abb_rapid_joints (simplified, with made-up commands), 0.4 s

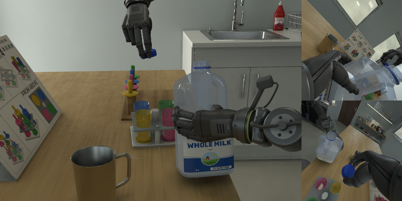R joints 92 51 -111 88 127 -48 -48, 523 -187 252, -15 4 -99, 35 94 -2, 34, tips 14 16 104, 20 63 105, 5 62 105, -9 36 47, -18 35 43. L joints 11 30 -50 94 -3 5 126, 465 -14 163, 9 -100 -3, -98 -9 16, 61, tips 0 2 103, 17 -71 106, 3 -73 106, -10 -76 102, -23 -78 90. Torso joints 928. Base. Camera 685 610 407, -20 -92 -33, -98 21 -1
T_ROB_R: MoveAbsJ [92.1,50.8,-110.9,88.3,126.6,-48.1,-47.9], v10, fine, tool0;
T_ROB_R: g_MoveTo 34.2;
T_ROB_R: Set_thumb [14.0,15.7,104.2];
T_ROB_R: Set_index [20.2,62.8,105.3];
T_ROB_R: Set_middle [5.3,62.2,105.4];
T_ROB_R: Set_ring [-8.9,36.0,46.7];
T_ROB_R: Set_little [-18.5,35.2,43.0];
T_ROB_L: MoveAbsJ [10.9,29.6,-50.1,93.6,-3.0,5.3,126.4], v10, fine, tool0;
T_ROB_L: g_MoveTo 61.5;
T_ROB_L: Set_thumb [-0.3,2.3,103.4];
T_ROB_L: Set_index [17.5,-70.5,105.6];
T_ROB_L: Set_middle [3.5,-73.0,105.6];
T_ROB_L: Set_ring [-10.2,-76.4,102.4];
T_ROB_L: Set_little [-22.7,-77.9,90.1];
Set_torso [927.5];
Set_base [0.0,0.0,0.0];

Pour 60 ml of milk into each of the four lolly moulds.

T_ROB_R: MoveAbsJ [93.1,56.2,-115.8,80.2,126.2,-43.6,-34.0], v300, fine, tool0;
T_ROB_R: g_MoveTo 19.4;
T_ROB_R: Set_thumb [15.1,35.7,99.2];
T_ROB_R: Set_index [18.4,50.9,102.6];
T_ROB_R: Set_middle [5.5,53.6,102.4];
T_ROB_L: MoveAbsJ [13.6,30.0,-58.3,103.2,5.4,-13.4,133.2], v150, fine, tool0;
T_ROB_L: g_MoveTo 47.2;
T_ROB_L: Set_thumb [23.6,-33.4,104.6];
T_ROB_L: Set_index [16.8,-52.8,102.8];
T_ROB_L: Set_middle [3.8,-63.6,103.7];
T_ROB_L: Set_ring [-9.5,-70.2,102.4];
T_ROB_L: Set_little [-23.9,-66.1,92.7];
Set_torso [924.4];
Set_base [0.0,-0.1,0.0];
